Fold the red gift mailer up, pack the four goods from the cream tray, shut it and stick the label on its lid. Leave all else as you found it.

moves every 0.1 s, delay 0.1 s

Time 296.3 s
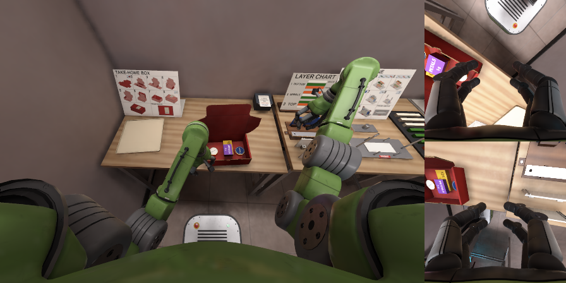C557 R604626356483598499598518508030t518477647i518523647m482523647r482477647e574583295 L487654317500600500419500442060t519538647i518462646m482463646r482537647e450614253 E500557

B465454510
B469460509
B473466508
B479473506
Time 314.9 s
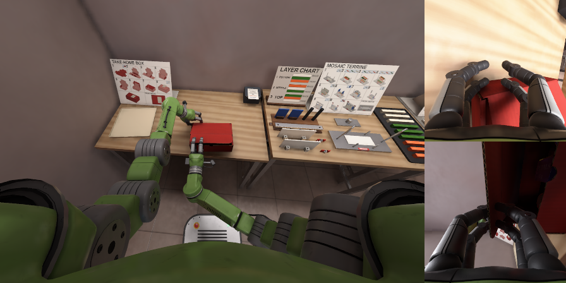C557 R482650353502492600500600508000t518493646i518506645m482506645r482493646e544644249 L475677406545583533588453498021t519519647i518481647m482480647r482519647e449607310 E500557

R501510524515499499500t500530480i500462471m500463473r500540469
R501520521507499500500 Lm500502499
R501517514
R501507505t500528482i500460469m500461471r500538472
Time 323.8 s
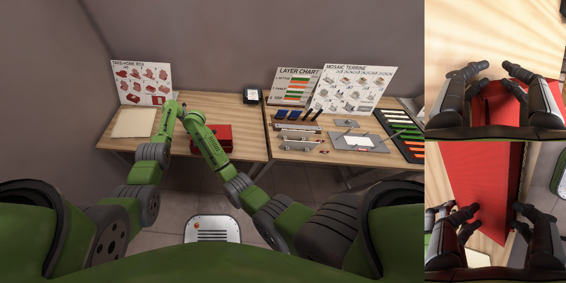C557 R482666364500595530500530405057t518465646i518538647m482538647r482465646e523628284 L474678404544583534589454500021t519519647i518481647m482481647r482519647e449609307 E500557

R501504498484500500500m500499499 L494488507
R501505497485500500500t499500500i500499500m500499500 L489481510
R501505498485500500500i500499500 L484478509m500499500
R502506498485500500500t499498500r500500501 L479477505
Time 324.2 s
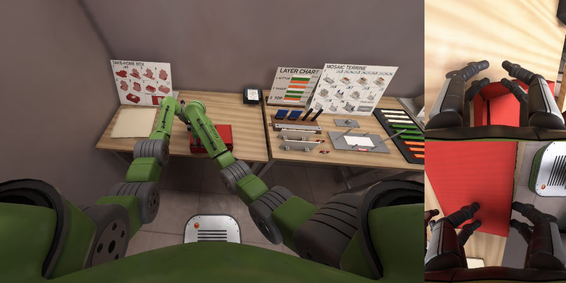C557 R482667363500600507500507400055t519466646i518537646m482536646r482464646e521620293 L472674406544583534589453501021t519519647i518481647m482482647r482519647e448606309 E500557

R502509498487500500500 L472477498
R501509498491500499500r500501500 L467478492
R501504498 L466478490
L466478491
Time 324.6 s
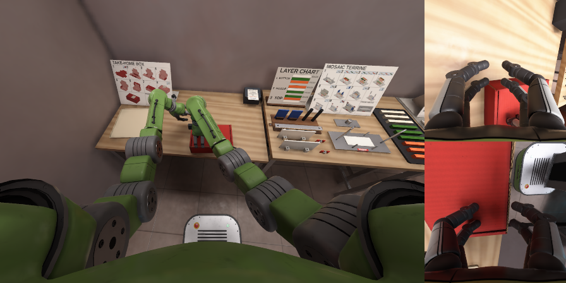C557 R482670362500599489500489401056t518464646i518536646m482536647r482463646e519613301 L460665406543583535589454501021t519519647i518481647m482481647r482519647e442603308 E500557

R501503497499500500500 L466479491
Rr500502501 L473483493
L487492496
Rr500503501
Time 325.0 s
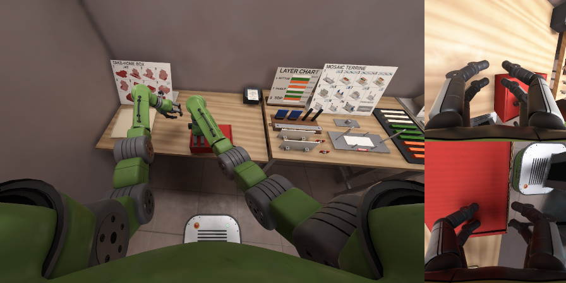C557 R482671362500599488500488401056t518464646i518536646m482536647r482463646e519613302 L445656403543583535589454501021t519519647i518481647m482481647r482519647e436600306 E500557

R501503497499499500500 L501499499
Rt501500501
Rr500503501 L501499499
R501498497t500505500i500495500m500495500r500505500
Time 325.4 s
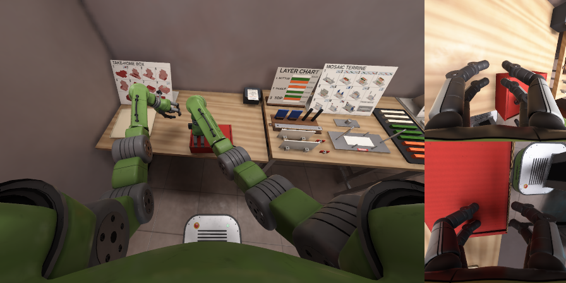C557 R482670362500599488500488401056t518464646i518536646m482536647r482463646e519613301 L445656403543583534589454501021t519519647i518481647m482481647r482519647e436600306 E500557

R502487497t500510500i500490500m500489500r500510500
R508477498504500500500t500512500i500488500m500488500r500512500
R522474497513500500500t500512500i500488500m500488500r500512500
R536478495520500500500t500505499i500494499m500493499r500506499
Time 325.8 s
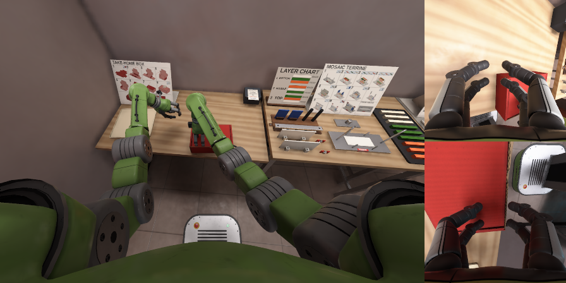C557 R484666362500600490500490400040t519473647i518529646m482528647r482472647e520613299 L445656403544583534588453501021t519519647i518481647m482481647r482519647e436600306 E500557

R545482494525500500500t500518494i500476492m500475491r500524491
R550485494528500500500t500503500i500497500m500497500r500503500
R551487494529500500500t500506499i500492498m500491498r500509498
R550488495529500500500t500494503i500508504m500509504r500492504
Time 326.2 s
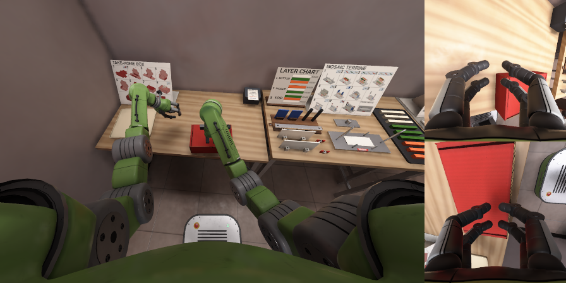C557 R501658361499597526500526403008t519487644i518511643m482510643r482489642e532629281 L445656403544583534589453500021t519519647i518481647m482481647r482519647e436600307 E500557

R550488496529501499500
R541489496524501499500
R522492497514500499500
Rt500499500
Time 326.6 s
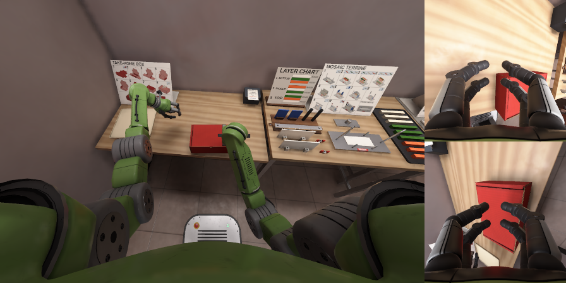C557 R520653360499580561500561420020t519482646i518518646m482518646r482482646e544640258 L445656403544583534589453501021t519519647i518481647m482481647r482519647e435600307 E500557

hold
hold
hold
hold
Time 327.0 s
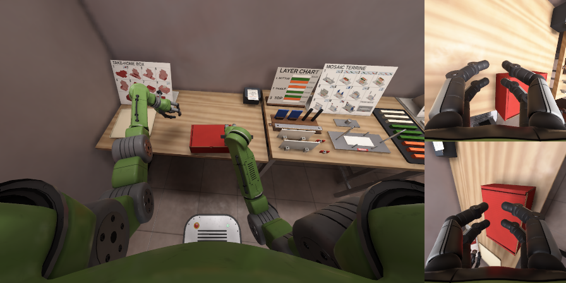C557 R522652361500577564500564423022t519481646i518519647m482518646r482482646e545640256 L445656404544583534589454501021t519519647i518481647m482481647r482519647e436600307 E500557

R502498497
hold
hold
hold
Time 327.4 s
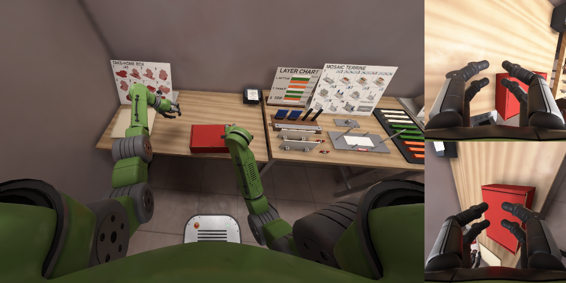C557 R522652360500577564500564423022t519481646i518519647m482518646r482482646e545640256 L445656404543583534589454501021t519519647i518481647m482481647r482519647e436600307 E500557

B502499500
B511497500
R501499500 B523494500
L502501502500500500500 B533491501
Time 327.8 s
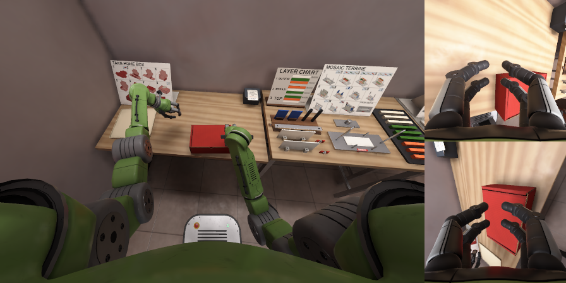C557 R523651361500576564500564424022t519481646i518519647m482518646r482482646e546640257 L445656404544583535588453500021t519519647i518481647m482481647r482519647e436600308 E500557

B540488501
L502502504 B543488501
B540489501
B533491501
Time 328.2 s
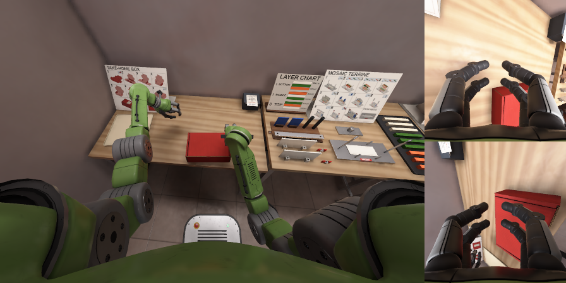C557 R522652361500577564500564423022t519481646i518519647m482518646r482482646e545640256 L445656404544583534588453501021t519519647i518481647m482481647r482519647e436600307 E500557

B523493500
B511497500
hold
R499498496
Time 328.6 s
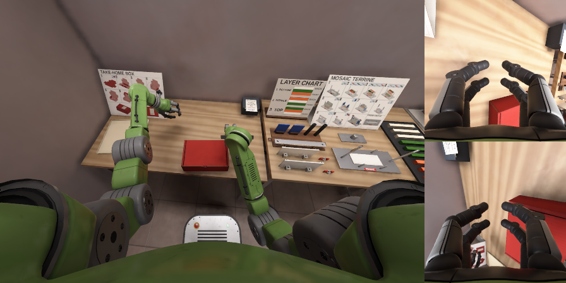C557 R522652359500577564500564423022t519481646i518519647m482518646r482482646e545640253 L445656402544583534589454501021t519519647i518481647m482481647r482519647e435600304 E500557

hold
hold
hold
hold
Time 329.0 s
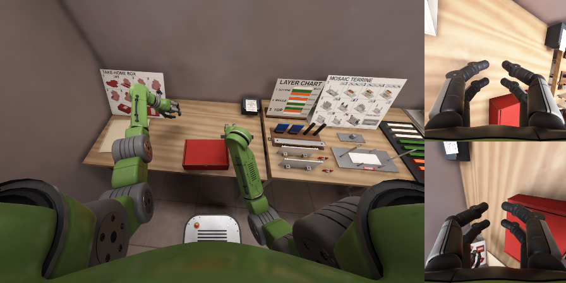C557 R522651361500577564500564423022t519481646i518519647m482518646r482482646e546640257 L445656404544583535588453500021t519519647i518481647m482481647r482519647e436600308 E500557

hold
hold
hold
R510502510503516514500 L511496475496502501500
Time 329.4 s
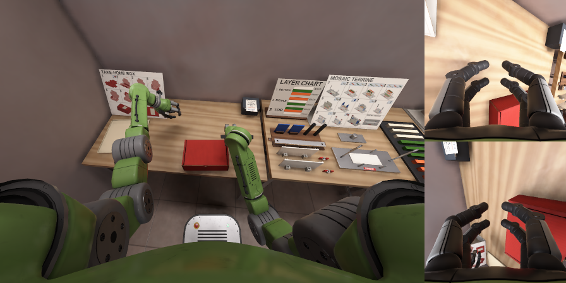C557 R522651360500577564500564423022t519481646i518519647m482518646r482482646e545640256 L445656403544583534588453500021t519519647i518481647m482481647r482519647e436600306 E500557

R520507522505533529500 L522495453491504503500
R525508525506538535500 L526495444489505504500
R525507525506538535500 L527494443489506503500
R524506525506538535500 L526494443489506503500
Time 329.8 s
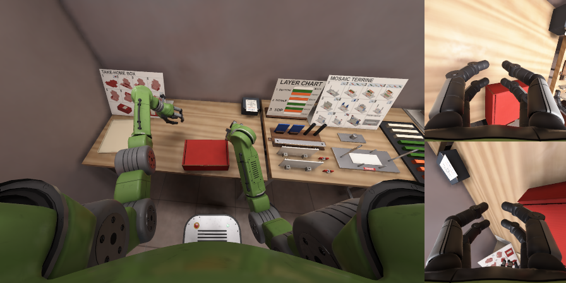C557 R529654368499573569451560436022t519481646i518519647m482518646r482481646e546640257 L452654387542588525590457501021t519519647i518481647m482481647r482519647e441602296 E500557

R523506525507538536500 L525494444488506503500
R523507526507537537500e501501504 L525494444487506502500e512501474
R523507526508536538500e503500509 L523495448488506502500e510508477
R523507526508535539500e503500510 L514497467492504502500e506506488
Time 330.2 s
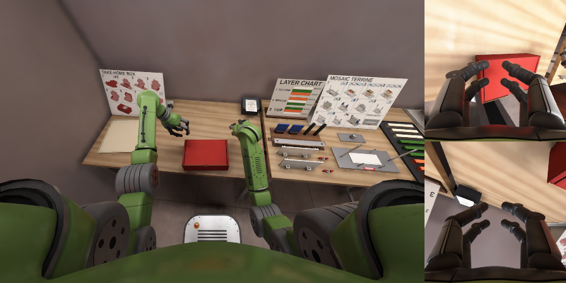C557 R539657380502567574404522483022t519481646i518519647m482518646r482481646e547640261 L462652363539592508592461500021t519519647i518481647m482481647r482519647e446603282 E500557

R523507525508534539500e503499511 L505499488
R523507526508533540500e504499513
R523507526508532541500
R523507525509531542500
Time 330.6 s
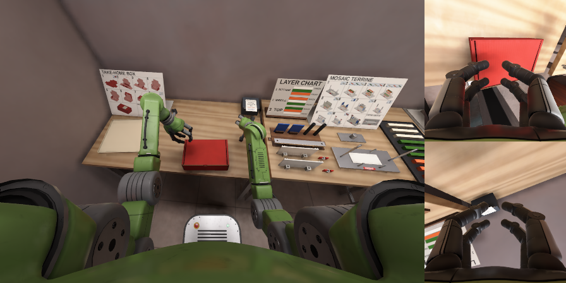C557 R549660392504560580413464532022t519481646i518519647m482518646r482481646e548639266 L466651355537593500593463500021t519519647i518481647m482481647r482519647e448604278 E500557

R523507525510530542500
R524508526510529542500
R524510528509527540500
R520516531506519528500
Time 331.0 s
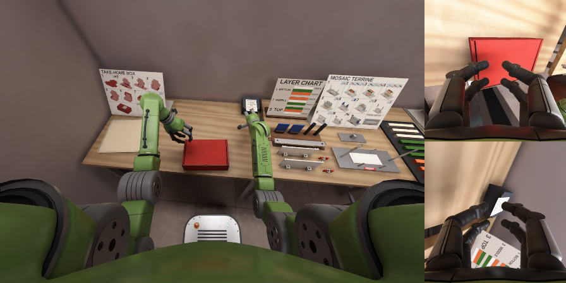C557 R559663404506552585472419552022t519481646i518519647m482518646r482481646e550638273 L466651355537593500593463500021t519519647i518481647m482481647r482519647e448604278 E500557

R515521531503510514500
R509514519502505505500 L500500499
R503504505
hold
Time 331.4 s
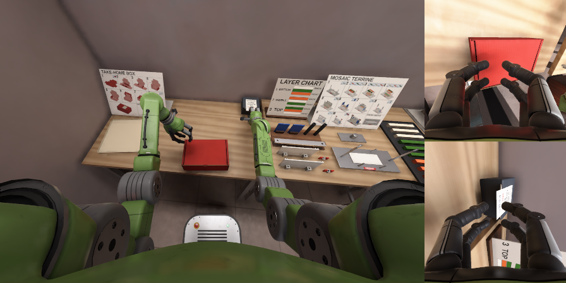C557 R566670415509549587505413549022t519481646i518519647m482518646r482481646e552634284 L466651354537593500593463500021t519519647i518481647m482481647r482519647e448604278 E500557

hold
hold
R500500500
R499501501
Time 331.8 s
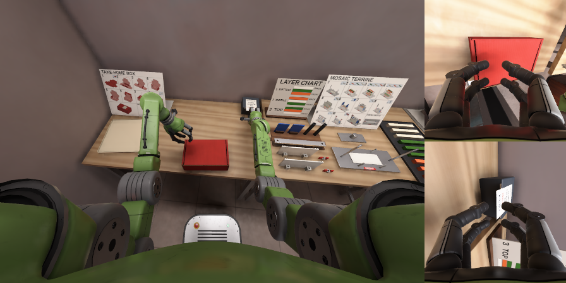C557 R566670416510549587505413548022t519481646i518519647m482518646r482481646e552634284 L466651354537593500593463500021t519519647i518481647m482481647r482519647e448604278 E500557

hold
hold
hold
R501503507
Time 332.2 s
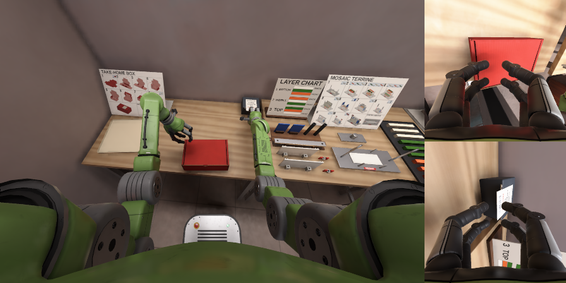C557 R566671416510549587505413548022t519481646i518519647m482518646r482481646e552634284 L466651354537593500593463500021t519519647i518481647m482481647r482519647e448604278 E500557

R502507516500499501500
R502507518
R501505517
R501503515
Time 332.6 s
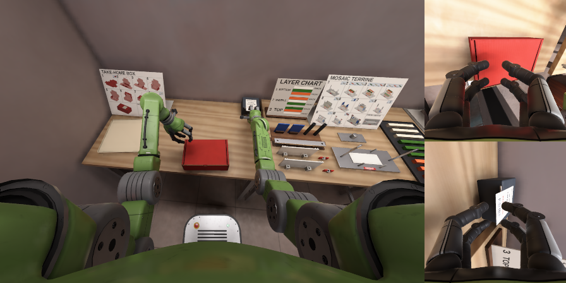C557 R566673422509549587505413548022t519481646i518519647m482518646r482481646e553631291 L466651354537593500593463500021t519519647i518481647m482481647r482519647e448604278 E500557

R501500512
R501499506
R500499501
R500499499
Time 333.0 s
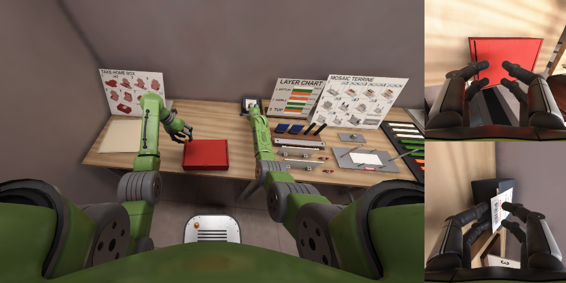C557 R567674427508549587505413548022t519481646i518519647m482518646r482481646e554626297 L466651354537593500593463500021t519519647i518481647m482481647r482519647e448604278 E500557

hold
Rt500503500i500497500m500498500r500502500
Rt500505500i500495500m500495500r500504500
hold
Rt500505500i500495500m500495500r500504500
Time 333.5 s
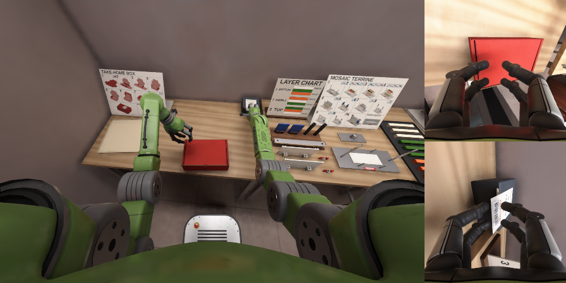C557 R567674427508549587505413549018t519483646i518517647m482517646r482483646e554626298 L466651354537593500593463500021t519519647i518481647m482481647r482519647e448604278 E500557

Rt500505500i500495500m500495500r500504500
Rt500505500i500495500m500495500r500504500
Rt500505500i500495500m500495500r500505500
Rt500505500i500495500m500495500r500505500
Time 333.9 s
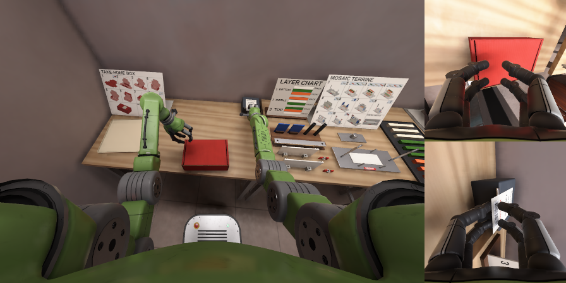C557 R567674427508549587505413548006t519489646i518511647m482511647r482487646e554626298 L466651354537593500593463500021t519519647i518481647m482481647r482519647e448604278 E500557

Rt500505500i500495500m500495500r500505500
Rt500502500i500499500m500495500r500505500
Ri500498499m500498499r500501500
Rt500505497i500492496m500493496r500505497
